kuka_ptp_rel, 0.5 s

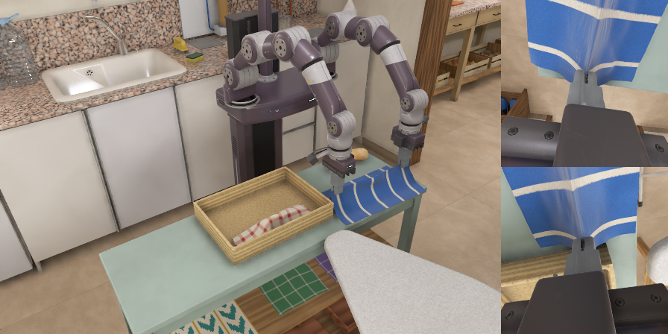R joints -5 45 17 77 0 40 -83, 538 -146 76, 1 0 -100, 100 -5 1, 2. L joints -6 43 29 62 0 46 -87, 551 136 71, 1 0 -100, -100 5 -1, 2. Torso joints 752. Base. Camera 1290 -893 844, -72 43 -55, 53 84 -5

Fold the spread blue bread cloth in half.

R: PTP_REL {A1 0.30, A2 -2.77, A3 -3.26, A4 -2.97, A5 0.21, A6 2.21, A7 -2.60}
R: GRIP(0.0)
L: PTP_REL {A1 0.44, A2 -5.51, A3 -1.52, A4 0.80, A5 -0.38, A6 -1.32, A7 1.71}
L: GRIP(0.0)
